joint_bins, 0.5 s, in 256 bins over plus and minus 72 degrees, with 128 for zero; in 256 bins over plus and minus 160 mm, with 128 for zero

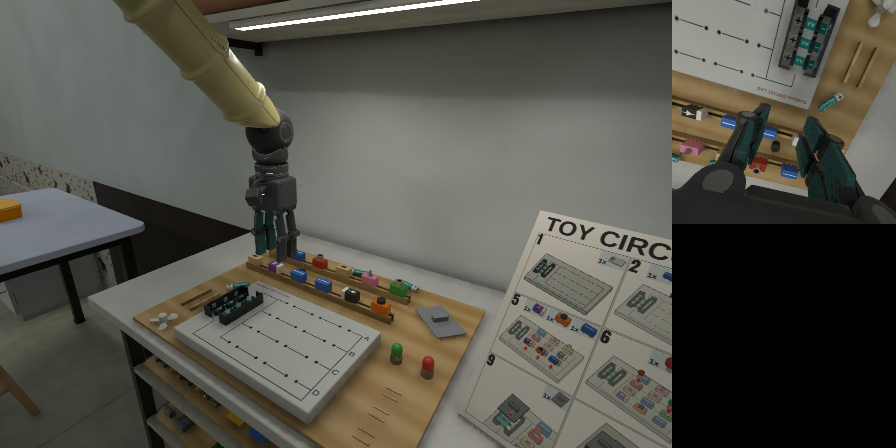R joints 129 0 -20 86 20 -48 1, 832 -398 916, -1 0 -100, 46 89 -1, 46. Torso joints 596. Camera 197 -602 1213, 93 12 -35, 13 -99 1

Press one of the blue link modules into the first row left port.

106 132 128 89 127 112 136 104 127
